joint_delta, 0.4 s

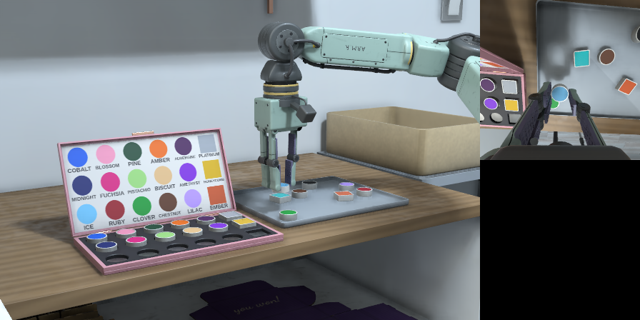R joints 39 105 -78 111 -72 96 -108, 644 140 69, 1 -1 -100, 5 -100 1, 30. Torso joints 551. Base. Camera -332 812 345, 84 -50 -20, -52 -86 -1

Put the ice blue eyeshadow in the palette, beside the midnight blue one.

R364520478471513481612497 B500500500
